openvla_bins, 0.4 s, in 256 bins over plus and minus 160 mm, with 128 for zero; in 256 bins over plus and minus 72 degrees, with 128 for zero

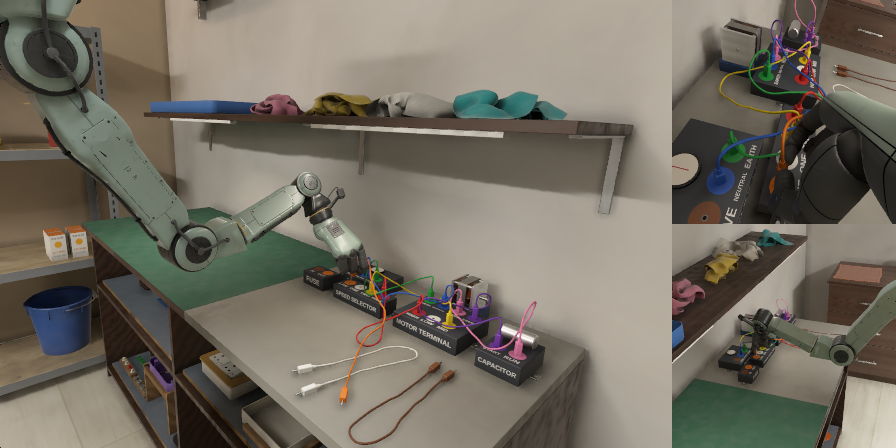R 47 130 1105, 20 84 51, 56 34 -76, 0, tips 22 44 128, 26 69 131, 8 54 75, -13 52 67. Base. Camera 468, 3 -97 -25

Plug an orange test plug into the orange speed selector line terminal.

128 128 128 128 128 128 0 128 126 128 127 130 128 128 128 128 128 128 128 128 128 128
